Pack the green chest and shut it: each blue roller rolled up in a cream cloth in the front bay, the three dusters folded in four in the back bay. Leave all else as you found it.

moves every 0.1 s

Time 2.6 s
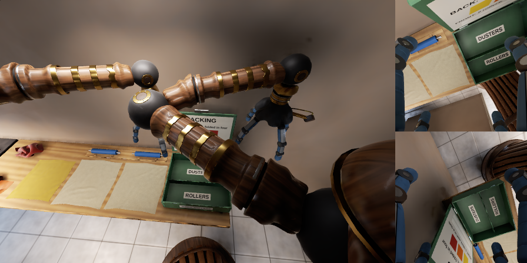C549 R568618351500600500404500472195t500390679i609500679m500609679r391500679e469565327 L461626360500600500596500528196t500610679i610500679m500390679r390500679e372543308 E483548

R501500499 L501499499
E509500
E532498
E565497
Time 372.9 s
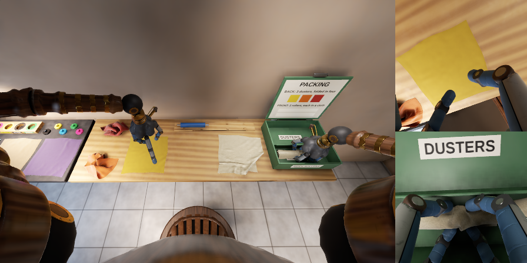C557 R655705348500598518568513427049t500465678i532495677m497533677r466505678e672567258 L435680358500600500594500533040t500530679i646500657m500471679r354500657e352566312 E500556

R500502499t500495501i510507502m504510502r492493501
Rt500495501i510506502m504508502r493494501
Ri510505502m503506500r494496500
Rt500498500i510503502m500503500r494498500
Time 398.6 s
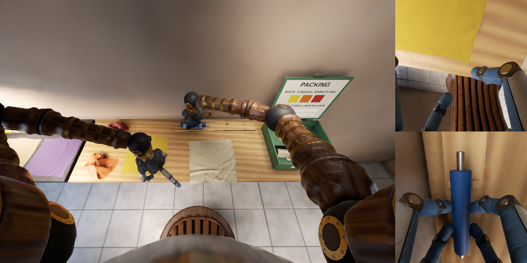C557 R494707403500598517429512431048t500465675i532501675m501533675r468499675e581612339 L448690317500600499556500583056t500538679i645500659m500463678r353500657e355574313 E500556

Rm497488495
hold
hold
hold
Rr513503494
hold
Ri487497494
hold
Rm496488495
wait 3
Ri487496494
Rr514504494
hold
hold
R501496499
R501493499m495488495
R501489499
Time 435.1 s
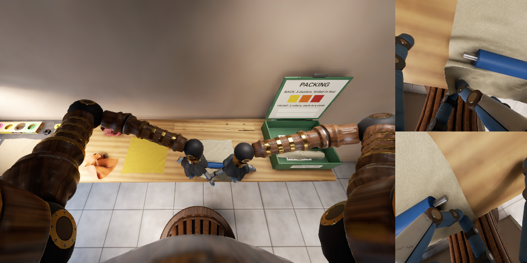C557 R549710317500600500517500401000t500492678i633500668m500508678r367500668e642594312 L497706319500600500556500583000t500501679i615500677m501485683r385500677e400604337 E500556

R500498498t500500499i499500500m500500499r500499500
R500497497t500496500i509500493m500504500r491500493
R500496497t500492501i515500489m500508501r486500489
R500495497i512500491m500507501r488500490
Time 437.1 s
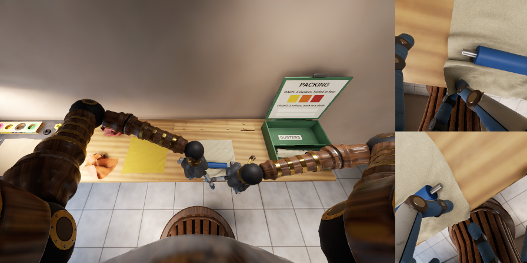C557 R549707311496597525511525404048t500466679i646500657m500533678r355496659e648602299 L497706318500600501559499581000t500501679i615500677m501485683r379494674e401604338 E500556

R499502494r498509498e500500501
R498505495r498510498e500502500
R498508495e500505498
R499510495501494499500r498511498e500507495
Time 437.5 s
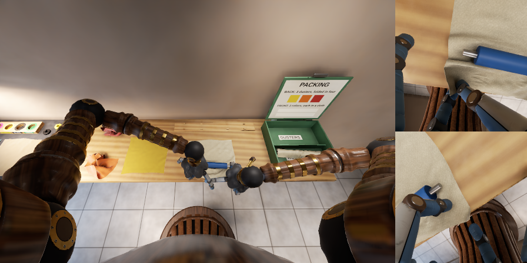C557 R549709311495596526511527404052t500464679i646500657m500536678r354498658e649603296 L497706318499600501559499580000t500501680i615500677m502485683r381492675e401604338 E500556

R499507495r497510497e499504499
Rr499509499e497501504
hold
Rr499508499
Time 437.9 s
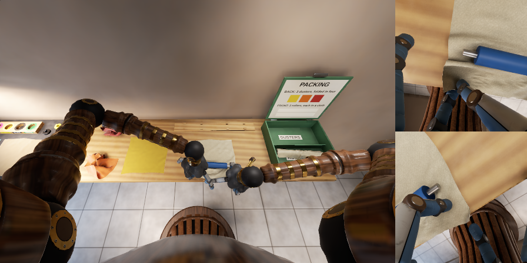C557 R549710311495596526511527404052t500464679i646500657m500536678r354500658e649605294 L497706318499600501559500580000t500502680i615500677m501486683r381492675e401603338 E500556

Rr498508498
Rr496508496
Lm498536476
Rr496507496
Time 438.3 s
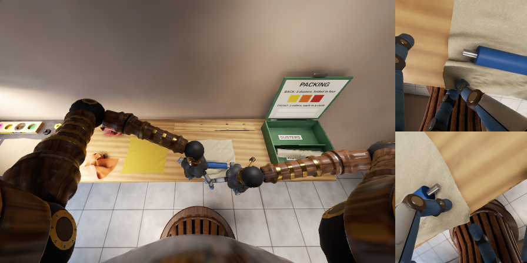C557 R549710311495596526511527404052t500464679i646500657m500536678r353501656e649605294 L497706318499600501560500580000t500502680i615500677m502486682r381492675e401603338 E500556

Rr496507496
hold
R498500495502494498500r497507497
Rr498507497
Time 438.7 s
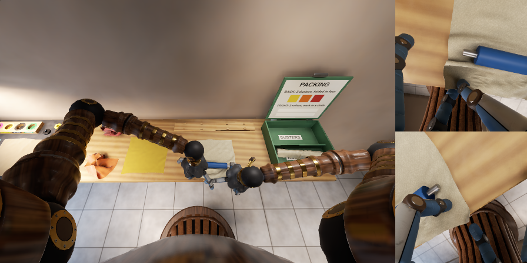C557 R549710311495596526511527404052t500464679i646500657m500536678r352501656e649605295 L497706318499600501560500580000t500502680i615500677m502486682r381491675e401603338 E500556

hold
Rr500507499
Rr500506499
Rr498506498
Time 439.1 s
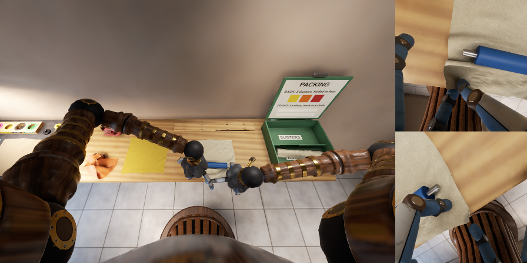C557 R549710312495596526511527404052t500464679i646500657m500536678r356501658e649605295 L497706318500600501560500580000t500503680i615500677m502487682r381491675e401603338 E500556

hold
hold
Rr498506498
hold
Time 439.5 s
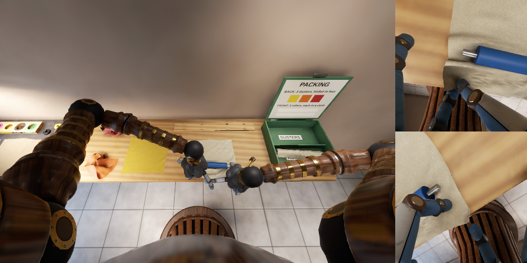C557 R549710312495596526511527404052t500464679i646500657m500536678r355501658e649605295 L497706318500600501560499580000t500503680i615500677m502487682r381491675e400603338 E500556

hold
hold
hold
hold
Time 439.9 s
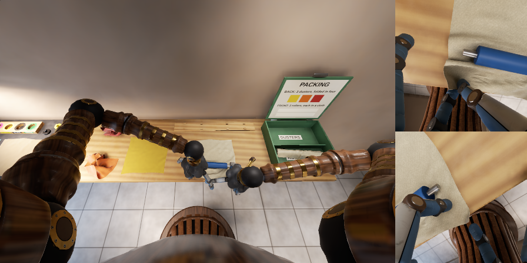C557 R549710311495596526511527404052t500464679i646500657m500536678r355501658e649605295 L497706318500600501560500580000t500503680i615500677m503488682r381491675e401603338 E500556

Rr498505498
hold
hold
hold
L500498504499501499500
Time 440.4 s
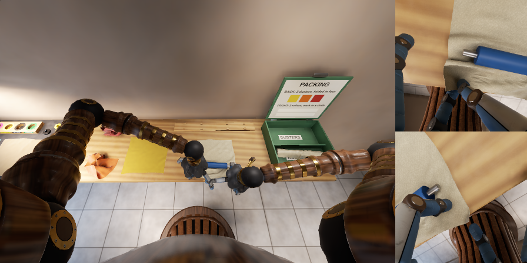C557 R549710311495596526511527404052t500464679i646500657m500536678r355500658e649605295 L497706318500600501560500580000t500503680i615500677m503488682r381491675e401603338 E500556

L500498504499506499500
L499498504499509500500
Rr500505500 L499498503499510500500
Rr500504501 L499499502499510499500
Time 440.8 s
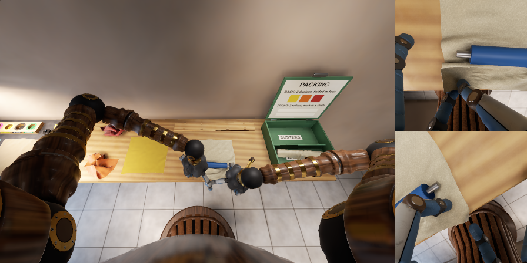C557 R549710311495596527513527405052t500464679i646500657m500536678r354504657e649605295 L497705319500600501573500568000t500503680i615500677m503488682r381498676e402600340 E500556

Rr501502501 L499500501499511499500
Rr500501500 L499500500500512500500
Rr500497500 L499499499500511500500
Rr496495497 L499499499500507500500
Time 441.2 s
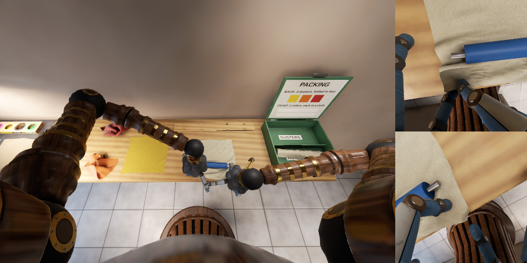C557 R549710310495596527516528405052t500464679i646500657m500536678r356504660e648605296 L497706319500600500584500555000t500503680i615500677m503488682r384500677e404596342 E500556

hold
Rr498498498
hold
hold
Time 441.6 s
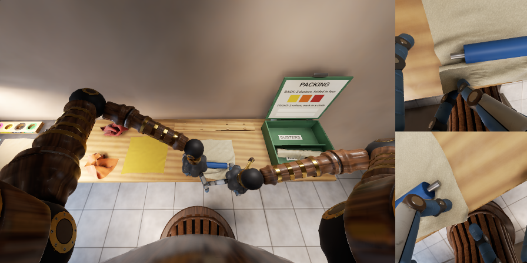C557 R549710310495596527516528405052t500464679i646500657m500536678r354500657e649604296 L497706319500600500584500554000t500503680i615500677m503488682r384500677e404595343 E500556

R497501499499500500500
R495503499
R494503500499501499500
R495503500498501499500
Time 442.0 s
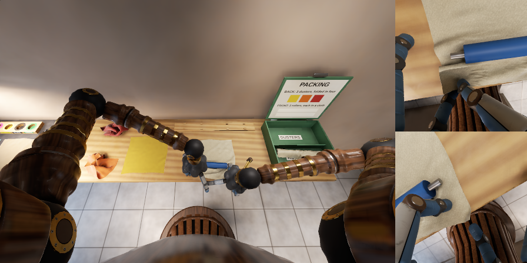C557 R547712311496597526515526405052t500464679i646500657m500536678r354500657e647606297 L497706319500600500584500554000t500503680i615500677m503488682r384500677e404595343 E500556

R495503501
R496502501499501500500
R497500503
R498499505
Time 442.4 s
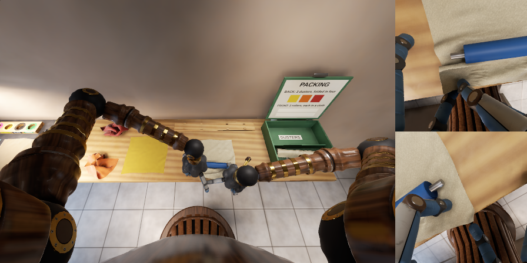C557 R546713312496597524515525404052t500464679i646500657m500536678r354500657e646607298 L497706319500600500584500554000t500503680i615500677m503488682r384500677e404595343 E500556

R499500506
R500500506
R500499505
R499499504
